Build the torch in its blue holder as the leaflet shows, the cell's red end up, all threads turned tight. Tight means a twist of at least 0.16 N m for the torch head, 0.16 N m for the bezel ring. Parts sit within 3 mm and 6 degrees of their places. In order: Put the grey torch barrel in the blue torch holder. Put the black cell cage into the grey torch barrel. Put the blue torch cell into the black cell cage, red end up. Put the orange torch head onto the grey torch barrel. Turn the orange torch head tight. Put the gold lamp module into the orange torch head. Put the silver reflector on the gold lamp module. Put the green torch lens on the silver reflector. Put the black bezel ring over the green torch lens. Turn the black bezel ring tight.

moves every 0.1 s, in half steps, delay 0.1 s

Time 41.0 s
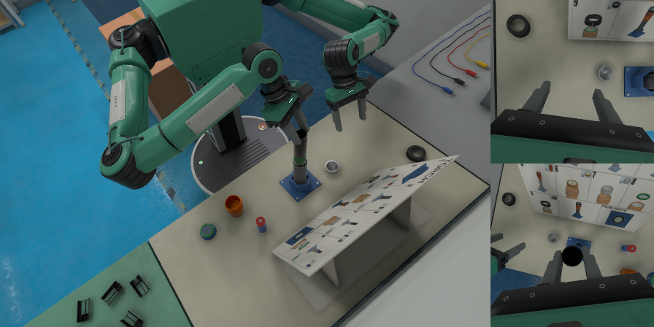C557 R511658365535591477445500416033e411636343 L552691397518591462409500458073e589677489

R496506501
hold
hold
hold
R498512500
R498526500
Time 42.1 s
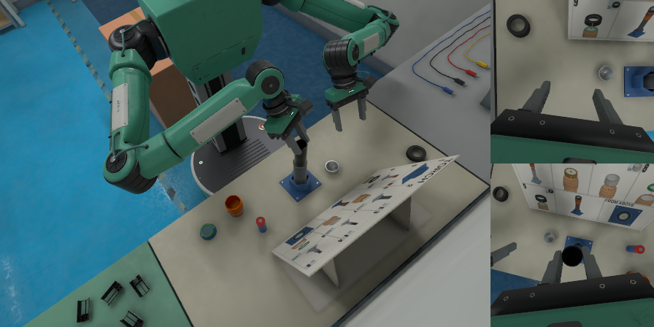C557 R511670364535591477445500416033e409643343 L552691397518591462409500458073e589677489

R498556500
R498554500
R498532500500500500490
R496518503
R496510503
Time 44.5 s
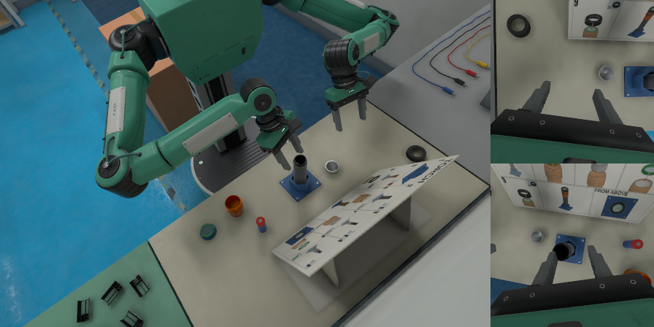C557 R501679358532591475438500421056e397647342 L552691397518591462409499458073e589677489

R407536443500522502500
R409548445500522502500
R414554446503520504500
R421556453502520502500
R430554459502518502500
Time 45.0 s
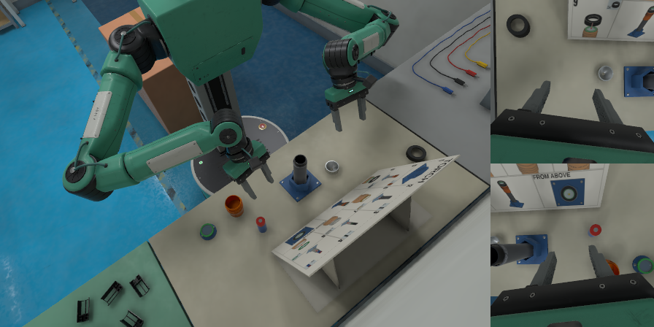C557 R480690344526592471426500433056e377652344 L552691397518591462409500458073e589677489

R452542473500514502500
R472524485
R486512493500504500500e491500504
R493504497e494496501
R496500499
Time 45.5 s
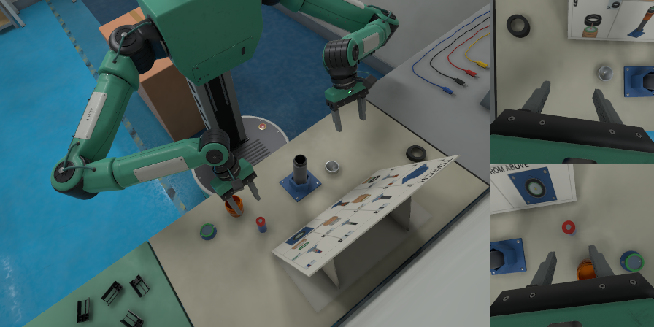C557 R471698338523593470420500440056e366654347 L552691397518591462409500458073e589677489

hold
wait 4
R501498504
hold
R500498502
hold
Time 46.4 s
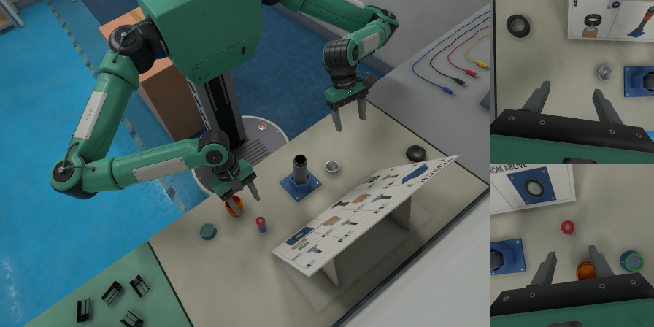C557 R471698338523593470420500440056e366654347 L552691397518591462409500458073e589677489

hold
R505502497
R510508490500500500495
R518516478
R525520470500500500497
R526520468
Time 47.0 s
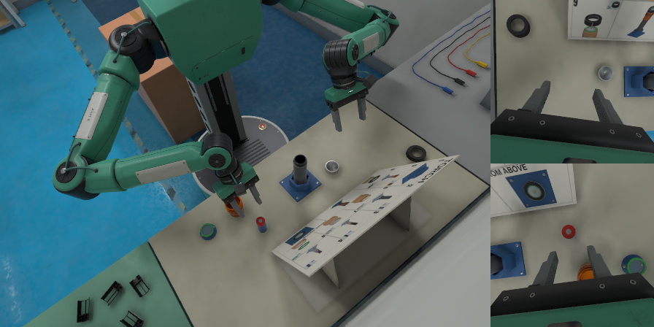C557 R474701335523593470420500440048e369656347 L552691397518591462409500458073e589677489

R523518471
R518514478
R513510483
R506506491
R502504498498500500497
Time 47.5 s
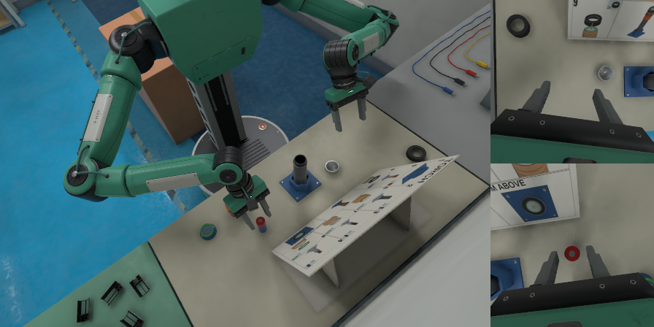C557 R479705328523593470420500440048e373657346 L552691397518591462409500458073e589677489

hold
hold
hold
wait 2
R500498500500500498472
hold
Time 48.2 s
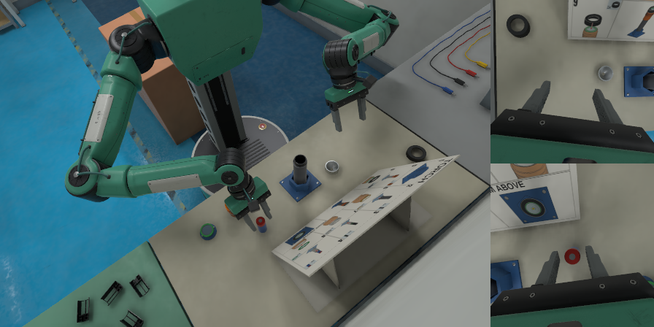C557 R480706328523592469420500440037e373658346 L552691397518591462409500458073e589677489

R498498502500500500500
hold
hold
hold
R500486502
R499470504
